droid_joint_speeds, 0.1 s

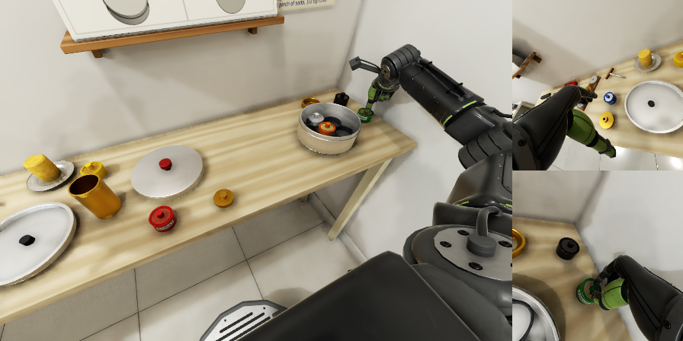R joints 60 75 -49 70 51 -70 48, 494 -667 49, 3 -3 -100, 59 -80 4, 1, tips 15 36 124, 16 60 125, 7 44 65, -10 41 57, -21 40 52. L joints 109 89 -78 123 74 -96 56, 384 424 196, 3 1 -100, -89 -46 -3, 96, tips 15 12 123, 21 -106 124, 4 -106 125, -13 -107 122, -28 -104 102. Torso joints 304. Base. Camera 91 -35 450, 59 -29 -75, -44 -90 0

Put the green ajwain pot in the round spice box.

[0.00, 0.00, 0.00, 0.00, 0.00, 0.00, 0.00, 1.00, 0.000, 0.000, 0.000, 0.000, 0.000, 0.000, 0.000, 0.000, 0.000, 0.000, 0.000, 0.000, -0.003, 0.010, -0.007, 0.00, 0.00, 0.00, 0.00, 0.00, 0.00, 0.00, 0.00, 0.000, 0.000, 0.000, 0.000, 0.000, 0.000, 0.000, 0.000, 0.000, 0.000, 0.000, 0.000, 0.000, 0.000, 0.000, 0.000, 0.000, 0.000, 0.00]
